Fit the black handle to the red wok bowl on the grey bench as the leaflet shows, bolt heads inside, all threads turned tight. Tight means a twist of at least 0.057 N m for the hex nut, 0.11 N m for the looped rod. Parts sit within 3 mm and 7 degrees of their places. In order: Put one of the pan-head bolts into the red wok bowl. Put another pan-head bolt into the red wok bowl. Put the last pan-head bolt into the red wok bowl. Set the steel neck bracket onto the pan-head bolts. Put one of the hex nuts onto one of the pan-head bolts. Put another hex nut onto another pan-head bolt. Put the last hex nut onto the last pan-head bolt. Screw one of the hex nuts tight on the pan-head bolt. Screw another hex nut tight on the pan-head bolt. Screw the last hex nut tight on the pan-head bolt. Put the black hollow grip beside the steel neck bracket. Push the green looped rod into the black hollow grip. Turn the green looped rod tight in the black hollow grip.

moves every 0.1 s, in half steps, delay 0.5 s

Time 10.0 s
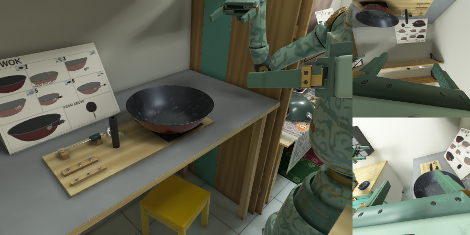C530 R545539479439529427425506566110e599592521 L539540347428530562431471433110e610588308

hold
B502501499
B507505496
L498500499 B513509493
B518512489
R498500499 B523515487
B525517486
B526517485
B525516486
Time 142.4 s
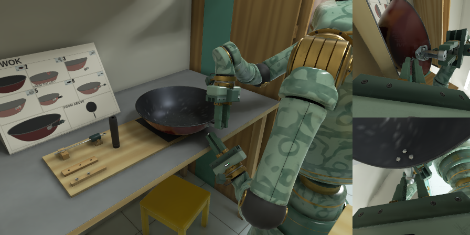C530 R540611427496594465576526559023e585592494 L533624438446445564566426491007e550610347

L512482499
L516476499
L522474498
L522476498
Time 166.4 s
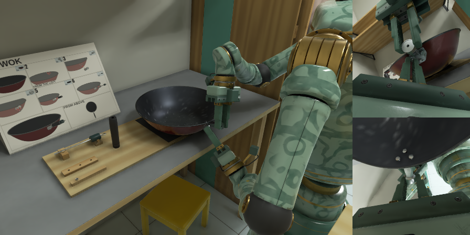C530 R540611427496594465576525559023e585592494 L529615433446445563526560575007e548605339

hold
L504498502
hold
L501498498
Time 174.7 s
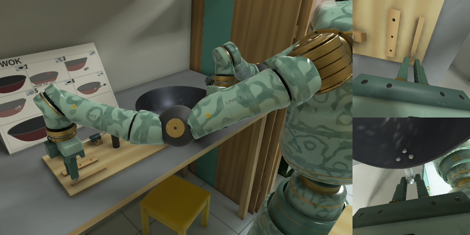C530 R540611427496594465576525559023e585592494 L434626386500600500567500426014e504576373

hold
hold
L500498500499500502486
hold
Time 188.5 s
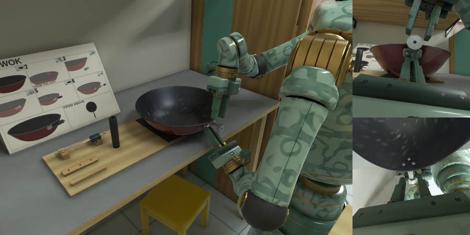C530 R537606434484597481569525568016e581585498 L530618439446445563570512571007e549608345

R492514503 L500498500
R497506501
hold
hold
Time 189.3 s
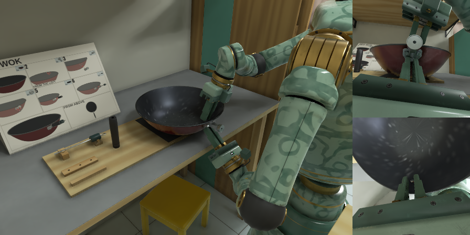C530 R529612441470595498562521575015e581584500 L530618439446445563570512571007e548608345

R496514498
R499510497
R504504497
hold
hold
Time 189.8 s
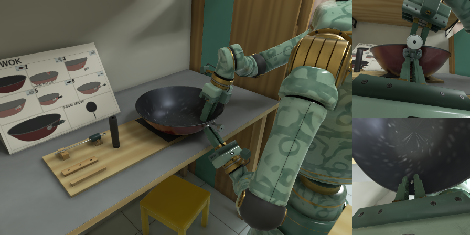C530 R528613441470595498562521575015e581585500 L530618439446445563570512571007e548608345

hold
hold
hold
hold
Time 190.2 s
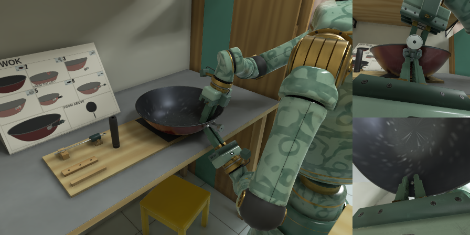C530 R528615441470595498562521575015e582586499 L530618439446445563570512571007e548608345

hold
R501500498
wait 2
R503500499
R503502499
R501502498
R501500498
R504500497
hold
R500500500
hold
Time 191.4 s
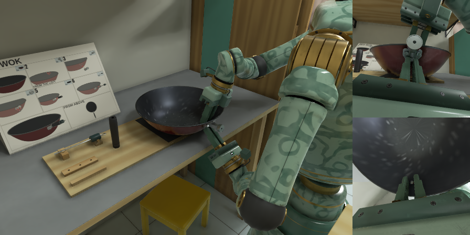C530 R528615440470595498562521575015e582586499 L530618439446445563570512571007e548608345

hold
hold
hold
hold
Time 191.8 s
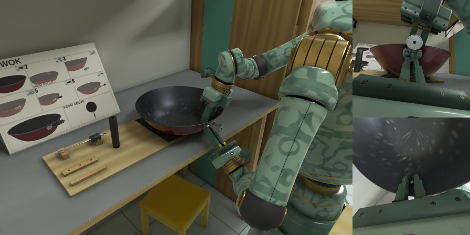C530 R529615440470595498562521575015e582586499 L530618439446445563570512571007e548608345

R500498500
hold
R499498502
R500498500500500500494
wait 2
R502500501500500500497
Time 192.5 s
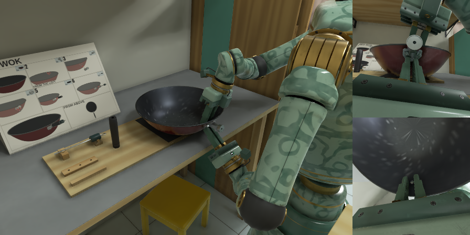C530 R528615440470595498562521575015e582586499 L530618439446445563570512571007e548608345

hold
hold
hold
L500498500500500500510
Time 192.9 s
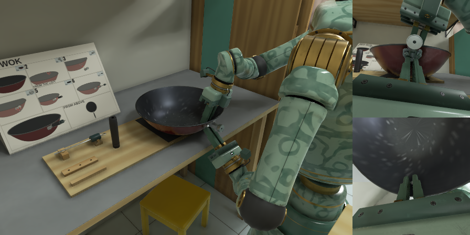C530 R528615440470595498562521575009e582586499 L530618439446445563570512571007e548608345

L500498500500500500505
hold
R500498500
L502500501510510489500
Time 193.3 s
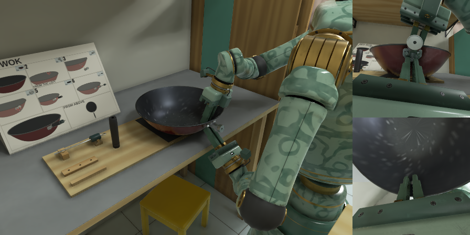C530 R528615440470595498562521575009e582586499 L530618439446445563570512571007e548608345

L504498500527526469500
L504498500537538456500
L504498502541544452500
L504498502534534461500
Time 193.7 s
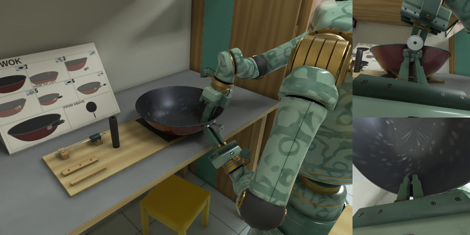C530 R528615440470595498562521575009e582586499 L530618439446445563570512571012e548608345

L502500501516516482500
L500500500489490512488
L498500499460460547500e515502490
L497500496441440569500
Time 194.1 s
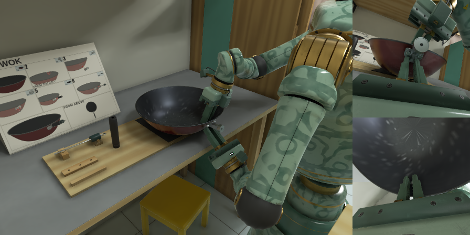C530 R528615440470595498563521575009e582586499 L531618439445445563580487558012e546607346

L497498496436434575500
L497498496449448559500
L499498497475474530500
L500500500509508491510
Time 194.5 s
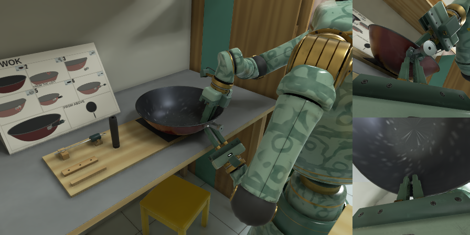C530 R528615440470595498562521575009e582586499 L531618439446445563584470546008e544607347

L503500504540540453504e470496514
L504500505559560431500
L505498503564566425500
L504498502549552442500
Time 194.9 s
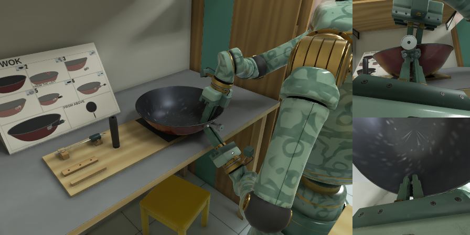C530 R528615440470595498562521575009e582586499 L530618438446445563556533576008e551608344

L502498501524526472500
L500500500493492510488
L498500499460458547500e518504491
L497500496441440569500
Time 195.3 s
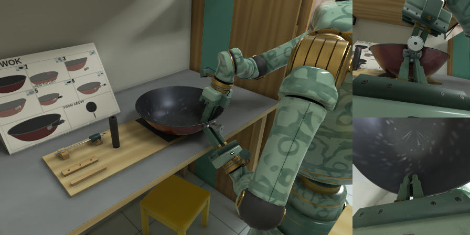C530 R528615440470595498562521575009e582586499 L531618439446444563576499565012e547608346

L496498495436434575500
L497498496450448557500
L499500497475472530500
L502500501509508491510
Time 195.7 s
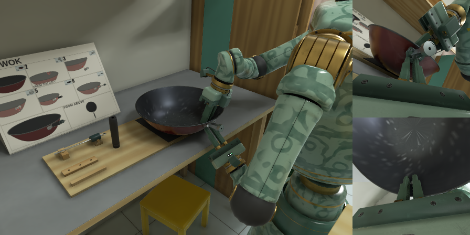C530 R528615440470595498562521575009e582586499 L531618439446444563584470546008e544607347

L503500504540540453505e471494512
L504500505559560431500
L505498503564566425500
L504498502549552442500
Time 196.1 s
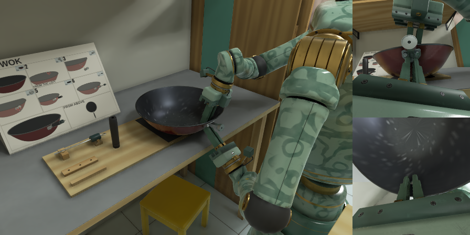C530 R528615440470595498562521575009e582586499 L530618438446445563556533576007e551608344

L502498501524526472500
L500500500493492510488
L498500499460460547500e516504490
L497500496441440569500
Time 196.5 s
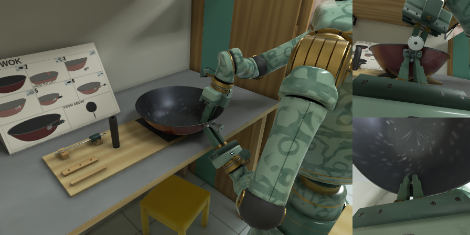C530 R528615440470595498562521575009e582586499 L531618439445444563576499565012e547608346

L496498495435432576500
L497498496449448559500
L499500497474474527500
L500500500509508491510e490498506
